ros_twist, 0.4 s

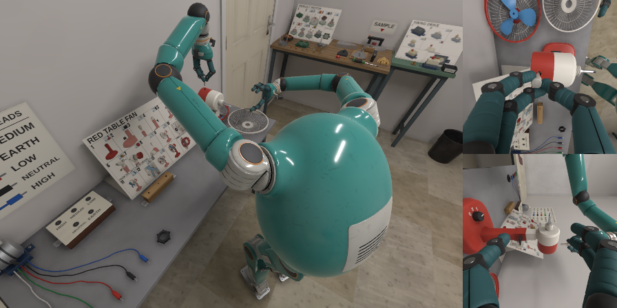R 499 -121 238, -26 97 1, -5 -3 100, 89, tips 0 -54 146, 12 53 147, -12 53 147. L 577 96 368, 8 -7 -99, -89 -45 -4, 0, tips 0 9 144, 12 -13 146, -12 4 144. Base. Camera -226 452 796, 59 -37 -71, -51 -86 2

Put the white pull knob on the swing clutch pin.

right_twist: {linear: {x: 0.000, y: 0.000, z: 0.000}, angular: {x: 0.00, y: 0.00, z: 0.00}}
right_gripper: {position: 0.090}
right_thumb: {thumb_x: 0.000, thumb_y: 0.000, thumb_z: 0.000}
right_index: {index_x: 0.000, index_y: 0.000, index_z: 0.000}
right_middle: {middle_x: 0.000, middle_y: 0.000, middle_z: 0.000}
left_twist: {linear: {x: -0.001, y: 0.001, z: -0.019}, angular: {x: -0.02, y: -0.01, z: 0.00}}
left_gripper: {position: 0.000}
left_thumb: {thumb_x: 0.000, thumb_y: 0.000, thumb_z: 0.000}
left_index: {index_x: 0.000, index_y: 0.000, index_z: 0.000}
left_middle: {middle_x: 0.000, middle_y: 0.000, middle_z: 0.000}
cmd_vel: {linear: {x: 0.000, y: 0.000}, angular: {z: 0.000}}
